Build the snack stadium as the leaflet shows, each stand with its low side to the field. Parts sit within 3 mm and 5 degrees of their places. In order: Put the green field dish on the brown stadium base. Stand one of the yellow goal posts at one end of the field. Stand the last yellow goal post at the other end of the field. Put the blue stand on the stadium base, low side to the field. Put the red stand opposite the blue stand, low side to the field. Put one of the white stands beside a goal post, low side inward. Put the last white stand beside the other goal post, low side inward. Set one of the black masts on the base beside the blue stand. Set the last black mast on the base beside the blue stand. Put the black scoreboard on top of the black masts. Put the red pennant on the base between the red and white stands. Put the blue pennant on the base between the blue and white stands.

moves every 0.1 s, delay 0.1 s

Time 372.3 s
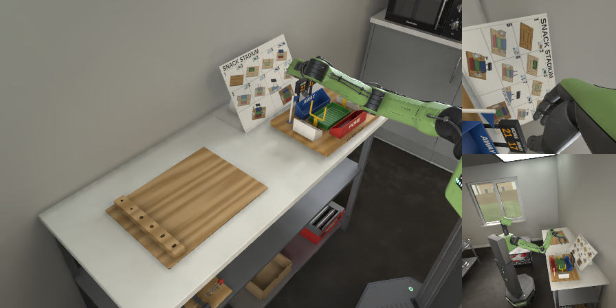C541 R573703597541568561425487565026t515526624i521567626m504567626r487568622e635707561

done
